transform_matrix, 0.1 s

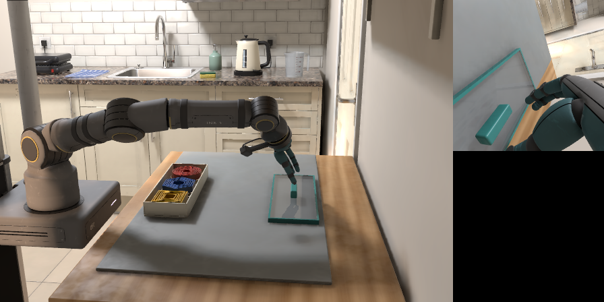R 676 45 73, 42 -1 -91, 1 100 0, 67, tips 13 0 105, 17 79 106, 4 79 105. Base. Camera 666 -1151 487, -12 95 -28, 99 13 -1
matrix: -0.907 0.011 0.421 0.676 0.010 1.000 -0.005 0.045 -0.421 -0.001 -0.907 0.073; gripper: 0.067; thumb: 0.013 0.000 0.105; index: 0.017 0.079 0.106; middle: 0.004 0.079 0.105
base: 0.000 0.000 0.000

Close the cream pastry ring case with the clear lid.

matrix: -0.907 0.011 0.421 0.676 0.010 1.000 -0.005 0.044 -0.421 -0.001 -0.907 0.066; thumb: 0.013 -0.001 0.105; index: 0.018 0.079 0.105; middle: 0.004 0.080 0.105
